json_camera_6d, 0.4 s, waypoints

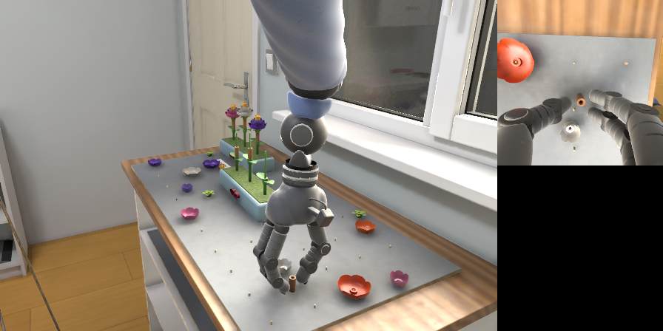R 77 198 706, -5 96 27, -91 7 -41, 24, tips 0 -24 177, 15 23 178, -15 22 178. Base. Camera 469, 0 -94 -35
{"arm": {"position": [0.077, 0.198, 0.706], "rotation": [0.413, 0.263, -0.872, -0.909, 0.068, -0.410], "gripper": 0.024, "thumb": [0.000, -0.024, 0.177], "index": [0.015, 0.023, 0.178], "middle": [-0.015, 0.022, 0.178]}, "base": [0.000, 0.000, 0.000]}

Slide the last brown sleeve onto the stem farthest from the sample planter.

{"arm": {"position": [0.076, 0.199, 0.707], "rotation": [0.413, 0.263, -0.872, -0.910, 0.073, -0.409], "gripper": 0.023, "thumb": [0.000, -0.022, 0.177], "index": [0.015, 0.021, 0.178], "middle": [-0.015, 0.020, 0.178]}, "base": [0.000, 0.000, 0.000]}
